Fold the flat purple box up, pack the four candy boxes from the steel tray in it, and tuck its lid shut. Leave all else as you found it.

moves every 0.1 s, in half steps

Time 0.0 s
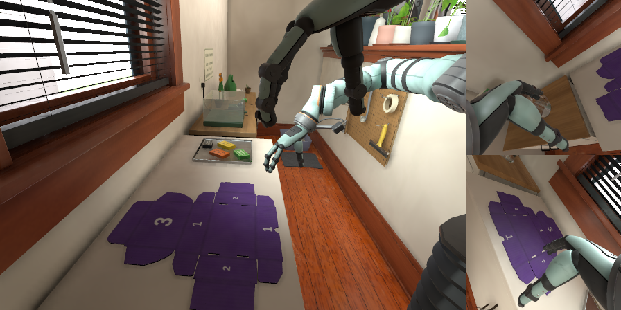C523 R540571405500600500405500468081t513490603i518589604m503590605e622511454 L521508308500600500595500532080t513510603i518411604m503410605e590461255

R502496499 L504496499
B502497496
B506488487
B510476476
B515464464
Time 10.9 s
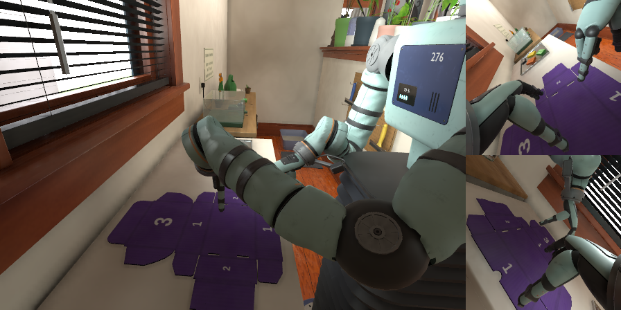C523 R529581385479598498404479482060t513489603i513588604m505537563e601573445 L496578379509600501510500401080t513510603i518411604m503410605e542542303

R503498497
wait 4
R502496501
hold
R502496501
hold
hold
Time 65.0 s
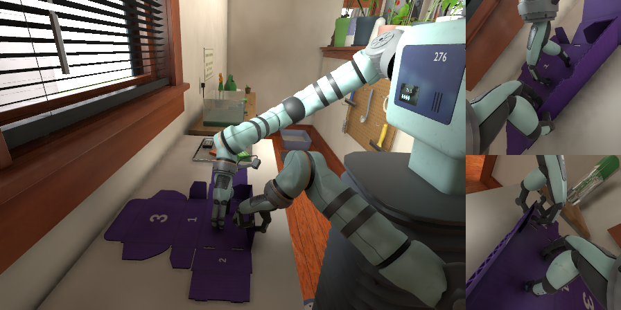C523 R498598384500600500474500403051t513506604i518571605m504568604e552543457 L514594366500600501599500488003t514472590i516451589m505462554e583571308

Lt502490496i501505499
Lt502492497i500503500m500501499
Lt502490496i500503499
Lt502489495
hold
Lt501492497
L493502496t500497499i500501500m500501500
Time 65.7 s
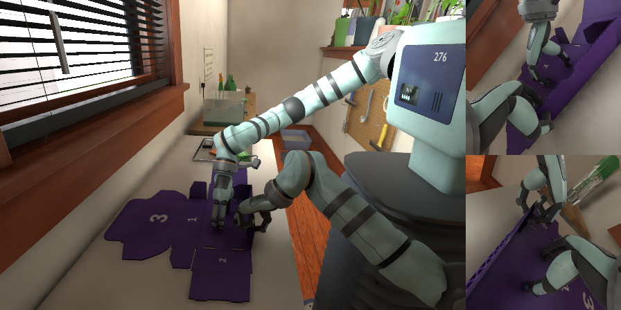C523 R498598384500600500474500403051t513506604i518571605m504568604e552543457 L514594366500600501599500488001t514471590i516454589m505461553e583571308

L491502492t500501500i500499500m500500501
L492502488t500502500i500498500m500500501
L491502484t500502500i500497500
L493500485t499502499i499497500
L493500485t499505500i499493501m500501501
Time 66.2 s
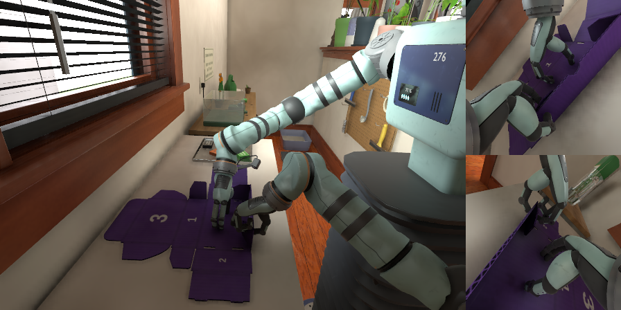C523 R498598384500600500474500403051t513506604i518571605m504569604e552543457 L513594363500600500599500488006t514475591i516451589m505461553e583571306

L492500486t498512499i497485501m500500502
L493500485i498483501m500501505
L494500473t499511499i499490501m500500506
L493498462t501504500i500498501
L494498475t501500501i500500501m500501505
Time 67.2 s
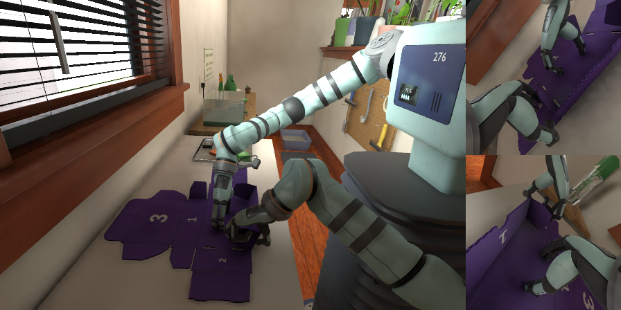C523 R498598384500600500474500403051t513506604i518571605m504568604e552543457 L512594355500600500599500488021t513485590i514439591m505463562e584570301

L496502501t500499500i500498500
L494502502t500501501m500500501
L494502502
hold
L498500501
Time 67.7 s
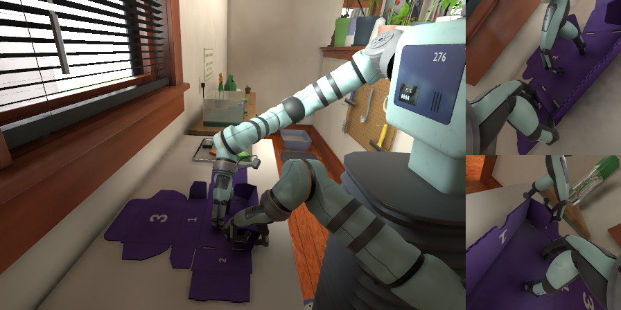C523 R498598384500600500474500403051t513506604i518571605m504568604e552543457 L511595356500600501599500488022t514484591i514437591m505463563e584570301

hold
L498492499e495498497
L498468492e493496498
L493450485500502500500t499502500i499498501
L479460486501516502500
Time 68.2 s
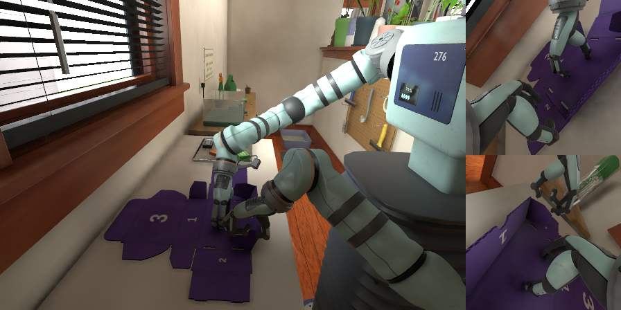C523 R498598384500600500474500403051t513506604i518571605m504569604e552543457 L510587354500600501599500486023t513485591i513436591m505463563e582569301

L464480490503530503500
L457488490503534503500i500499500
L457490488506536505500
L457494490506536505500
L458496492506536505500
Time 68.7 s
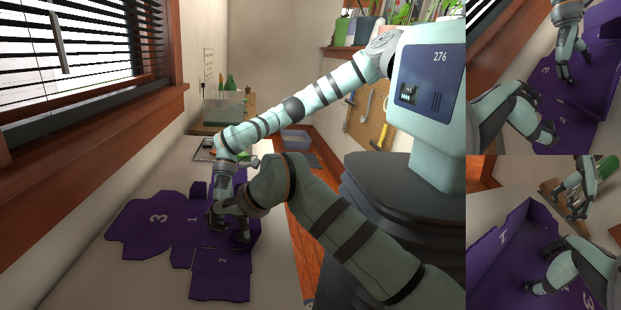C523 R498598384500600500474500403051t513506604i518571605m504568604e552543457 L500585351497600505589505455025t513486591i513434592m505463563e573562289

L458500492506536505500
L458502494504534505500
L459506496504534505500
L459510496506536505500
L459510496506536505500
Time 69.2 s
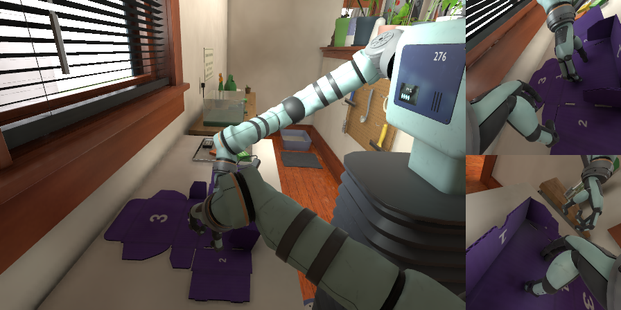C523 R498598384500600500474500403051t513505604i518571605m504568604e552543457 L489586350495599511568511428025t513486591i513434592m505463563e564554284

L461510495504534505500
L461512497504534505500
L461514497504536505500
L463516497504536505500
L468520497504536505500
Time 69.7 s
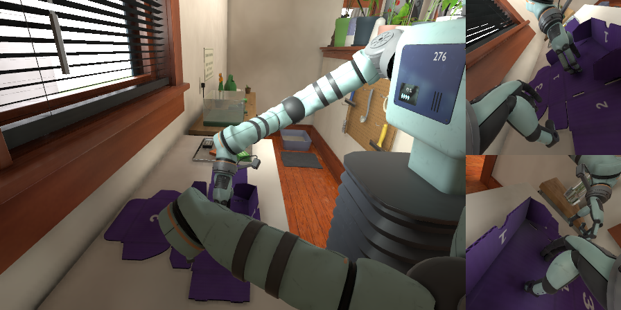C523 R498598384500600500474500403052t513505604i518571605m504568604e552543457 L479590349495598517540517410025t513486591i513434592m505463563e554549288

L475528499504536505500
L479534500504532505500
L484540503503518503500
L489538504
L494524502
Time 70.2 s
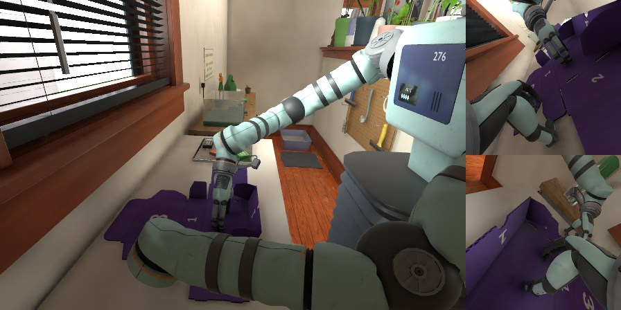C523 R498598384500600500474500403052t513505604i518571605m504568604e552543457 L474600350496598521523521405025t513486591i513434592m505463563e547547299

hold
L498500499
hold
hold
L502512501
L506522505498502501500
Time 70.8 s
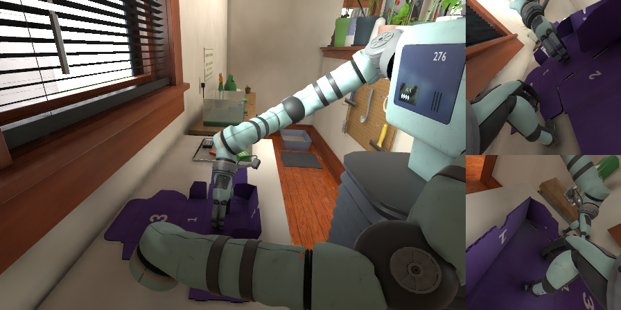C523 R498598384500600500474500403052t513505604i518571605m504568604e552543457 L475601350495598520523521405025t513486590i513434592m505463563e547547300

R501528504 L505514515
R500528500 L502512527t501501501
L501510523
R501528502 L500510515t503500501
L500500513t504499500
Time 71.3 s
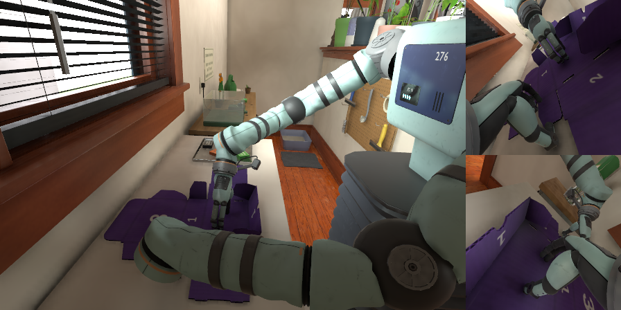C523 R498598383500600500474500403052t513503604i517568604m504567604e552543456 L475601352495598518522519404027t511489591i513434592m505463563e547548301

L500486515t504498500
L500470519t505497499
L500456527t503501500i500503500
L503458537t503495499i501505498m500500499
L503468543t502491499i501508498m500500497
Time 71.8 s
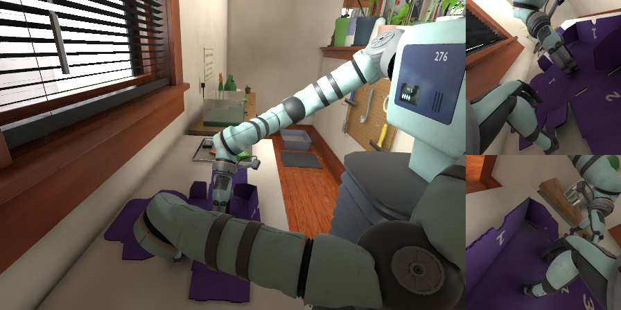C523 R497598383500600500474500403052t513502604i518567604m504567604e552543456 L475593355495598519522519404031t510494592i513437591m505463563e546546299

L503482551506498498500t503493499i501503499
L504500560510500499500i500500501m500500497
L505516563515500502500t504492499i500501501
L505536563515500502500t503493499i500502500
L502548554517500501500t503497500i500505499m500500499
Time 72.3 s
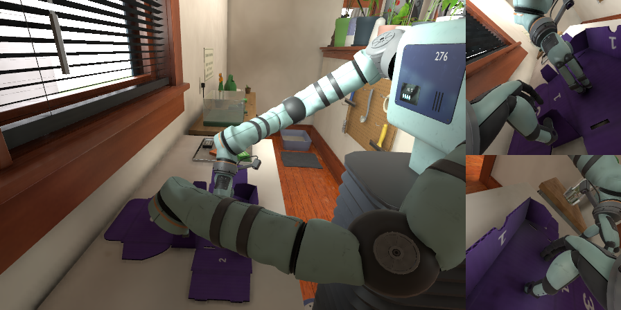C523 R498598383500600500474500403053t513504604i517569605m504569604e552543456 L477592370494596526521527406018t512484590i514442591m505463559e546548304

L497532545518498503500i500503499
L501526529511498503500t501498500i500503500
L502526520t501496500i501503500
L500516513t501496500i501504500
Lt501495499i501504499
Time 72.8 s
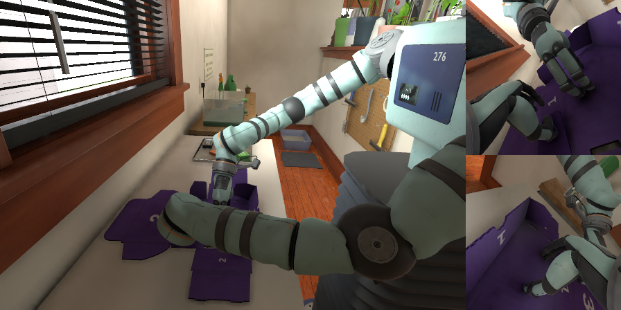C523 R497598383500600500474499403053t514503604i518568605m504569604e552543456 L477598376492594533522534408011t514479590i515447590m505463558e547550312

Lt501495499i500503499
L499496496498500501500t500502501i498493501m500500504
L497476478491500499500
L495458457486500496500t500504502i499494502m500501503
L495468443484500495500t499505501i499495501m500500502
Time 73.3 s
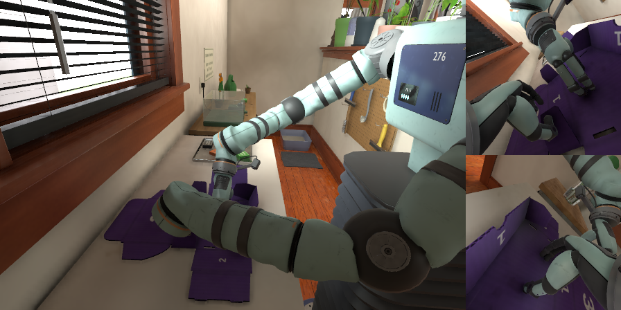C523 R497598383500600500474500403053t514503604i518568605m504569604e552543456 L476592370494596526522526406015t514480591i514441591m505464562e546549307

L495480437484500495500t500503500m500500501
L500462446491496497500t499506500i499494500
L507444456498492499500
L523462447499490498500
L538490432499490498500
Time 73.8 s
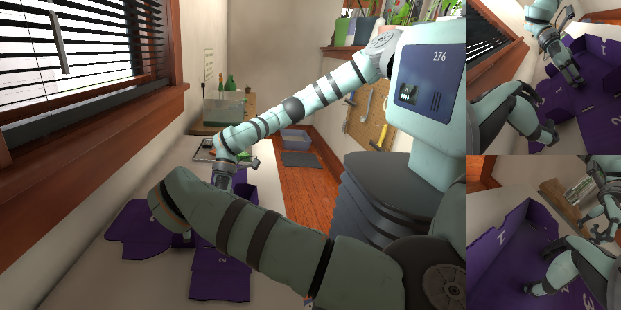C523 R497598383500600500474499403053t514503604i518568605m504569604e552543456 L480583354494598519529520406024t513486591i513435592m505463563e549546292

L544510424500490500500
L544522426502490499500
L543536435501488498500
L541552443499490498500
L537564451500492500500
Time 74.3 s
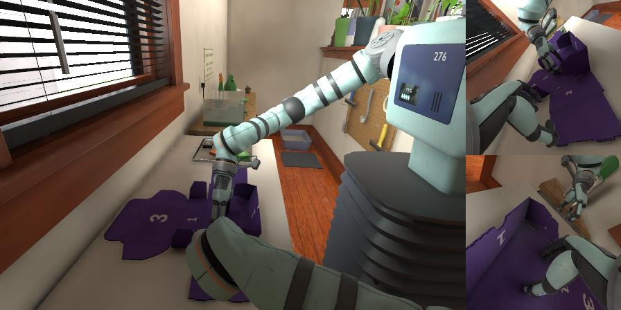C523 R497598383500600500474499403053t513503604i518568605m504569604e552543456 L492592336492598519538520410024t513486591i513435592m505463563e566551277

L533564458500494500500
L520540475
hold
L498502501499500498500
hold
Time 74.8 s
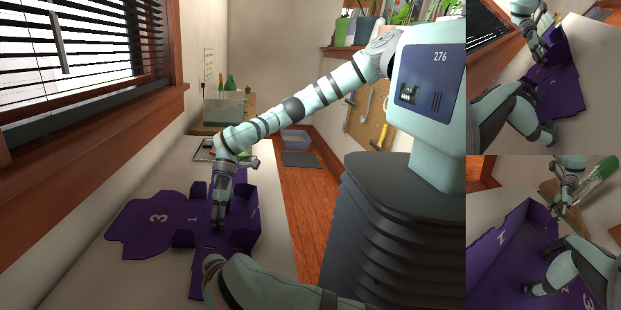C523 R497598383500600500474499403053t513503604i518568605m504569604e552543456 L496600332492598519540520411024t513486591i513435592m505463563e573554275

L499502502
L497512503
L495522506
R502528501 L495516516
R502528499 L497512526
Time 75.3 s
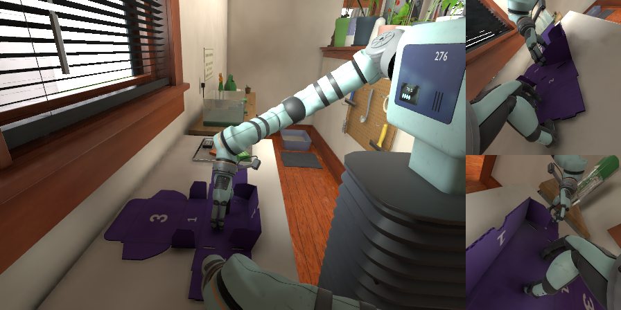C523 R498598383500600500474500403053t513503604i517568605m503569604e552543456 L496602333492598518540520410025t512487590i513435592m505463563e572554277

L498512521502500499500
L498510515t502500500
L498500513t504499500
L498488513t505498500
L498470520
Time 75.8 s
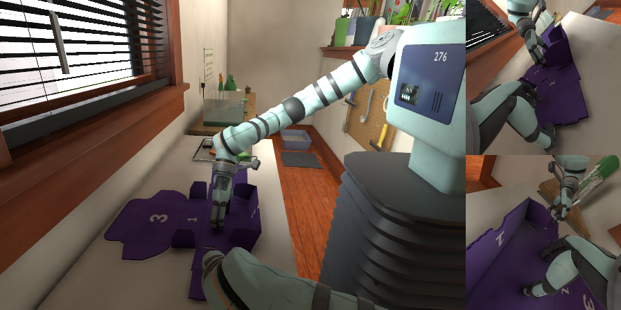C523 R497598382500600500474500403053t513501604i518566604m504567604e552543456 L496601335492598518540520410028t510490591i513435592m505463563e572554277

L499458525t506496499
L500460535t506494498
L500468534t507493498
L499480502509500501500t507493498
L497498470516498505500t507493498
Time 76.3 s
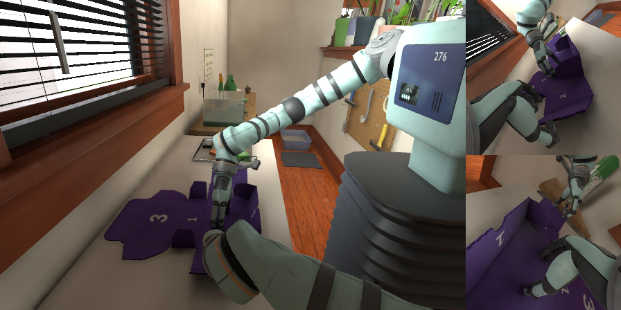C523 R497598383500600500474500403053t513502604i518567604m504568604e552543456 L496591337490597522539524411024t514486590i513435592m505463563e570552274

L497536457519498507500t506495499
L499568469517500507500t503497499
L500554506t499500500
L500516540t496502501i500502500
L501478544495500497500t496498501i500504499m500500499
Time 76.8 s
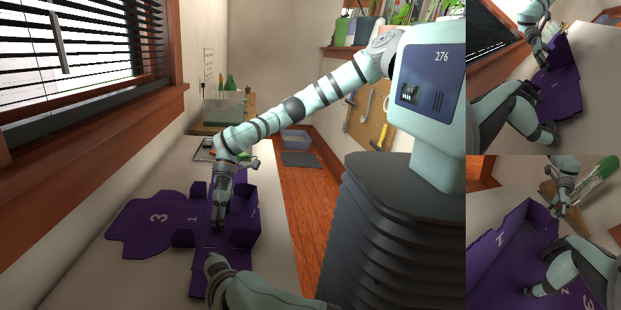C523 R497598382500600500474500403053t512501604i517565604m504567604e552543456 L496600335487595530538533414025t513487590i513436592m505463563e575557278

L500452540492500494500t500495500i501504499m500500498
L499436546490498495500
L500432556488498495500m500500498e466480498
L502440568490500495500t502494499i500501499m500500498e460486512
L502448575492500494500t502494499i500503499e456488522
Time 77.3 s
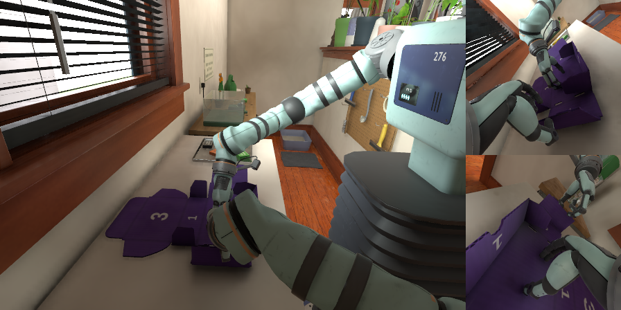C523 R497598383500600500474500403053t512502604i517566604m504569604e552543456 L497585346491597521540523411020t513484590i514439591m505463560e568552276

L502460577495500497500t501494499i500504499
L501470573t501494499i500504499m500500499
L499484546i500502500
L499496511t501497500i500501501
L496508466i500501501
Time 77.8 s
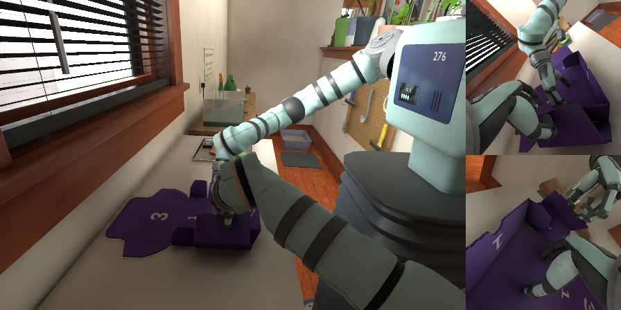C523 R497598383500600500474500403053t513502604i517566604m504569604e552543456 L497579359492598519540520411011t514478589i514443590m505463559e561551282

L494520433t501502501i500498501m500500504
L495536422t500503502
L495536430t500503502
L496482451e513486473
L498430471
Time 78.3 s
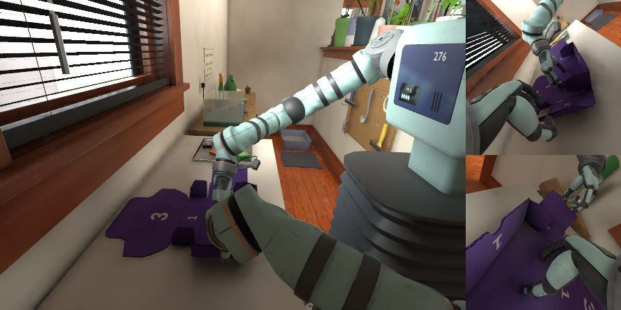C523 R497598383500600500474500403053t513502604i517566604m504569604e552543456 L497580342492598519540521411015t514481591i514441591m505463562e567549273

L498442488
L497478497t500499499
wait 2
Li500500501
Lt500502503i499497505m500500503
Lt501510510i499487512m499498517
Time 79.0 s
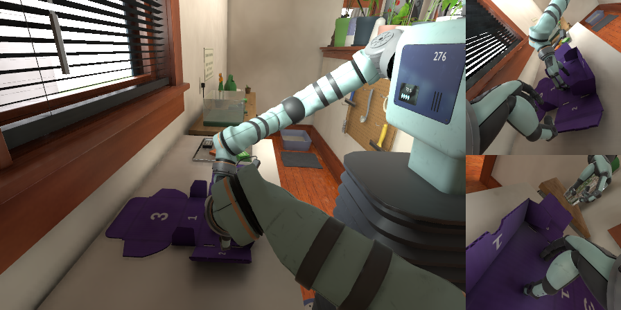C523 R497598383500600500474500403053t513502604i517566604m504569604e552543456 L497575341492598519540521411015t514480591i514441593m505463563e566545270

Lt501522514i501477513m498481536
Lt501525510i503477508m498454538
Lt500521504i505483502m499454526
Lt498511499i503492499m500464508
Lt498505499m500482500
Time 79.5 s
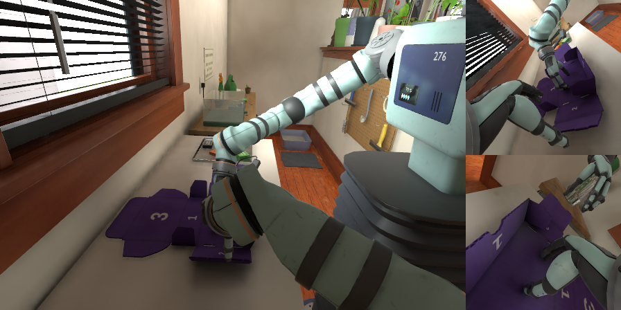C523 R497598383500600500474500403053t513502604i517566604m504569604e552543456 L497575341492598519540521411077t515507604i517412605m503422606e566545270

hold
R502524501 L496500501t499497501i500503501m500503500
R501510502 L485496511496506499500t500491501i500508500m500511500
R499494504 L472492523491514499500t500488501i500511500m500512500
R497484518500502500500 L467490529489516499500t500488500i500510499m500512500
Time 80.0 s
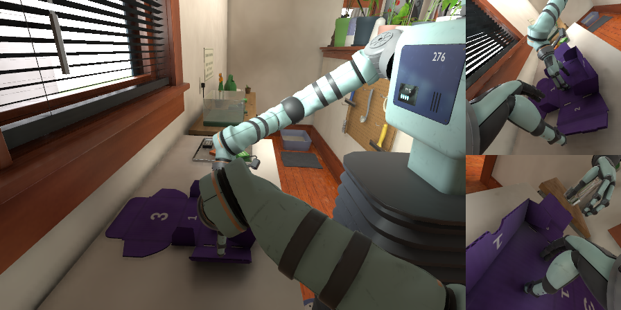C523 R497598383500600500474500403052t513505604i518569605m504570605e552543456 L493574344493598516535517408069t513502605i517421606m503420605e561544273

R498478536500506500500t500502500 L471486530487516500500t500490500i500510500m500512500
R504486547i500501500m500501500 L476484530487516500500t500490500i500512500m500512500
R506500546500504500500 L474486531487516500500t500488500i500512500m500512500
R503512530t500499500 L471488530487516500500t500489500i500511500m500510500
R501522510 L470490530489516499500t500491500i500505500m500505500
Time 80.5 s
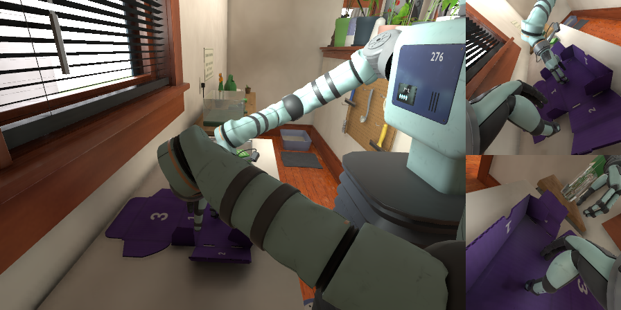C523 R497597392500600500471500404052t513507604i518571605m504572605e555542464 L486572350496600506522507403039t513488605i517436605m503436605e547538283

R500524500 L469494528489514499500t500497500i500504500m500504500
R502526501 L471498528487514500500t500497500
R503528503t499501500 L473510529487516500500t500494499i500506499m500503499
Rt499502501m499503501 L475520527489516499500t500498500i501500500m500501500
Ri500502501 L481530520489516499500
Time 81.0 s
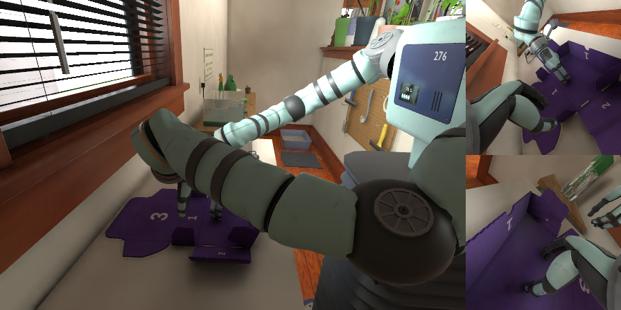C523 R497598392500600500471500404053t513505604i517571605m504570604e554543462 L478572358497600496507496400024t513479605i517443605m503442605e537532297

Rt500503501m499504501 L490538516487516500500i500498500m500499500
L493540512488516502500t500501500i500499500
R498500501i501502500m500505501 L499486496504496499500
hold
Rm500503501
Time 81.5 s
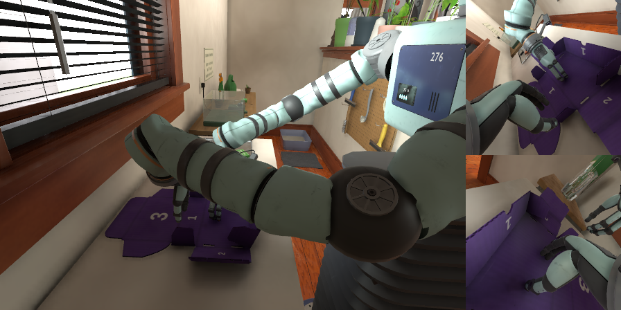C523 R496598393501600500471500404053t513507605i518573605m504572605e554542463 L476576360498600492501492400026t513480605i518441605m503441605e535532301

Rt499500500m500502501 L506496498
Ri499499500
R506506500t499500499m500502501 L504498501499500502500
R510516499 L503504503497502503500
R513524500500502500500 L504516507495506504500
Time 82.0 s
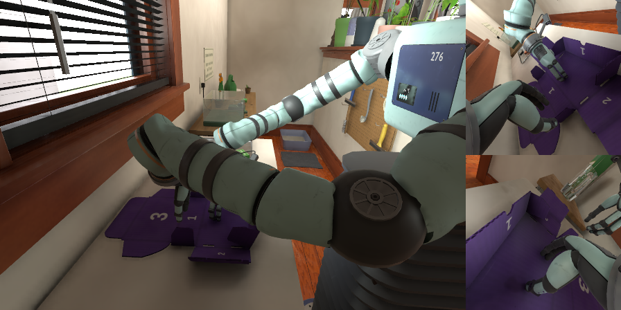C523 R496598392500600499470499404054t511506604i517572605m503573605e555543463 L476577360497600491500491400026t513480605i518441605m503441605e536532300

R511524501t501501500m501501501 L503528510492512500500
Rt503501501i501500500 L499530509491512499500
R507524502501498498500t505501501m501500501 L496518507494508500500
hold
Rt506501501
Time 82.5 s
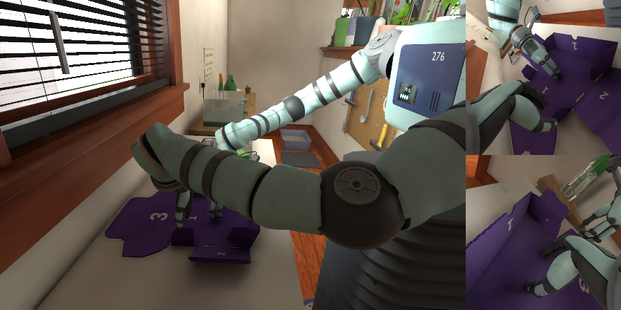C523 R497598392499600499470499405054t509506604i517572605m503573605e555543463 L476582361495599486493486401026t513480605i518441605m503441605e535533306

Rt506501501m501499501
Rt507502501
Rt508502501
L502496499
Rt509502501
Rm501498501
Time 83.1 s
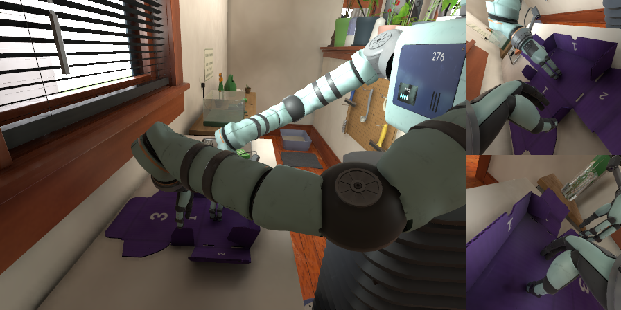C523 R497598392499600500470500405054t510506604i518572605m503573605e555543463 L477582361495599486493486401026t513480605i518441605m503441605e535533305

Rt510502501m501498502
R509524503
Rt510502501
Rt511502501 L498516501
Rm501497501 L496538499
Rt512502500 L496548499
L496548501500500500500
